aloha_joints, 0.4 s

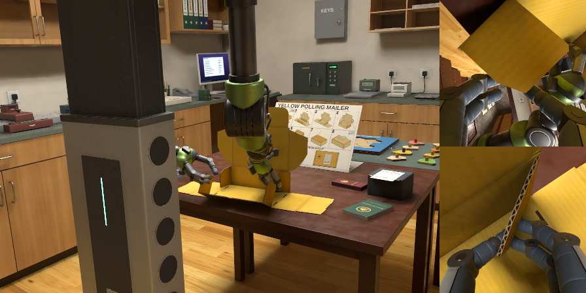R joints -23 -1 75 16 -28 118, 524 -72 22, 42 -23 -88, -45 -89 2, 0, tips 0 -8 144, 12 13 147, -12 3 144. L joints 19 -18 83 90 -66 124, 362 87 96, 5 -88 -47, 95 -11 30, 25, tips 0 22 145, 12 -21 147, -12 -20 147. Torso joints 764. Base. Camera -773 -715 501, 81 54 -21, 55 -84 -4
[0.329, -0.306, 1.445, 1.571, -1.154, 2.168, 0.20, 0.000, 0.022, 0.145, 0.012, -0.021, 0.147, -0.012, -0.020, 0.147, -0.402, -0.018, 1.306, 0.275, -0.496, 2.068, 0.00, 0.000, -0.008, 0.144, 0.012, 0.013, 0.147, -0.012, 0.003, 0.144, 0.764, 0.000, 0.000, 0.000]

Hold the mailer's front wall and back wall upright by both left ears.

[0.296, -0.275, 1.282, 1.774, -1.106, 2.129, 0.20, 0.000, 0.022, 0.145, 0.012, -0.021, 0.147, -0.012, -0.021, 0.147, -0.388, -0.005, 1.259, 0.350, -0.490, 1.988, 0.00, 0.000, 0.018, 0.129, 0.012, -0.014, 0.136, -0.012, -0.012, 0.136, 0.763, 0.000, 0.000, 0.000]
